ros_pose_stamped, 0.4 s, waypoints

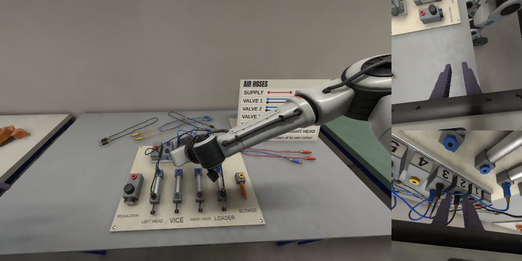R 488 59 88, 60 36 -71, -52 85 0, 27. L 273 463 198, -2 -34 -94, -100 0 2, 27. Base. Head -1 44. Camera 152 -1 512, 72 -1 -69, -1 -100 0
right_pose: {position: {x: 0.4876, y: 0.0592, z: 0.0876}, orientation: {x: -0.252, y: 0.891, z: 0.101, w: 0.364}}
right_gripper: {position: 0.0266}
left_pose: {position: {x: 0.2729, y: 0.4634, z: 0.1983}, orientation: {x: 0.696, y: -0.697, z: 0.118, w: 0.129}}
left_gripper: {position: 0.0267}
base: {forward: 0.0000, left: 0.0000, turn_left: 0.000}
head: {pan: -0.015, tilt: 0.763}

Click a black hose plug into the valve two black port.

right_pose: {position: {x: 0.4827, y: 0.0562, z: 0.0957}, orientation: {x: -0.253, y: 0.891, z: 0.100, w: 0.363}}
right_gripper: {position: 0.0267}
